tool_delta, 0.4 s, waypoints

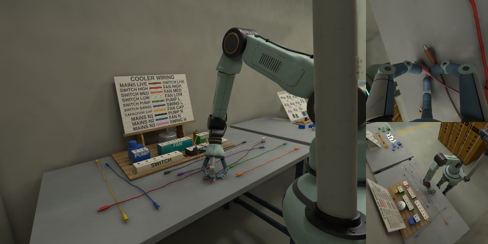R 108 421 724, -14 88 -45, 25 47 84, 21, tips 0 -19 133, 16 8 132, -17 10 132. Base. Camera 1227, -1 22 98, 100 6 0

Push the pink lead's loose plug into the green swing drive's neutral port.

R500504504501499499503t500501500i503505503m500500500 B500500500
